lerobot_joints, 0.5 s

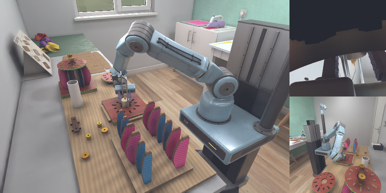R joints 23 57 -39 102 21 128 -35, 453 -233 58, 26 84 -47, -95 30 1, 37. Torso joints 446. Base. Camera 677 475 540, -38 -76 -53, -89 45 0
{"j1.pos": 23.1, "j2.pos": 56.9, "j3.pos": -39.2, "j4.pos": 101.6, "j5.pos": 20.8, "j6.pos": 128.4, "j7.pos": -34.7, "grip.pos": 51, "t1.pos": 446.2, "forward.pos": 0.0, "left.pos": 0.0, "turn_left.pos": 0.0}

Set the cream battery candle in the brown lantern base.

{"j1.pos": 22.9, "j2.pos": 57.3, "j3.pos": -39.2, "j4.pos": 101.6, "j5.pos": 21.2, "j6.pos": 128.2, "j7.pos": -34.7, "grip.pos": 65, "t1.pos": 446.2, "forward.pos": 0.0, "left.pos": 0.0, "turn_left.pos": 0.0}
